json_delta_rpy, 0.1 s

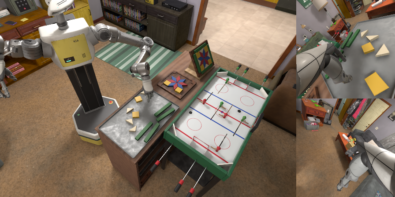R 376 -368 437, -1 0 -100, 91 -42 0, 104, tips 9 -10 133, 25 112 135, 7 113 135, -11 113 131. L 522 373 90, 1 0 -100, -99 14 -1, 34, tips 13 -16 134, 16 -86 136, 7 -47 80, -11 -44 71. Base. Camera 1293 -21 1129, -56 30 -77, 46 89 0

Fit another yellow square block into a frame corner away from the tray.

{"right": {"position": {"x": 0.2, "y": -0.4, "z": -0.2}}, "left": {"position": {"x": 9.3, "y": -20.7, "z": -4.8}, "rotation": {"roll": 0.0, "pitch": -0.1, "yaw": -2.1}}}
